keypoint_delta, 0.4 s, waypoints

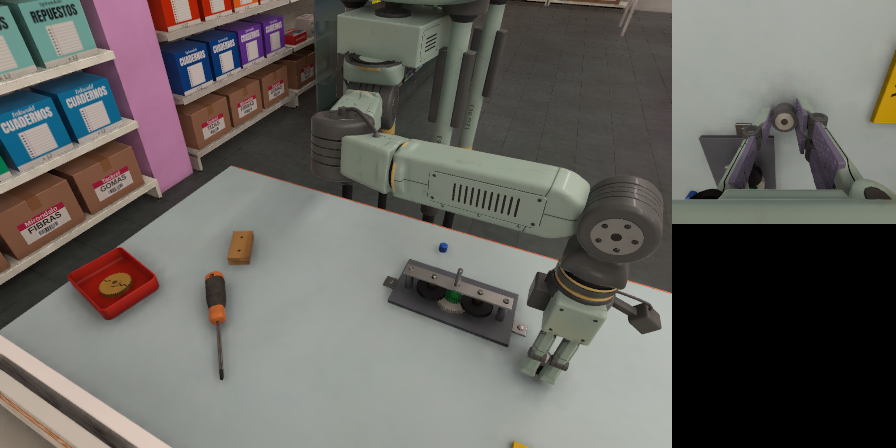R 287 492 313, 0 100 0, -46 0 -89, 29. Base. Camera 520, 0 63 78, 100 0 0

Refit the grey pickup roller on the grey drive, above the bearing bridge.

R486434517498501497502501505 B500500500
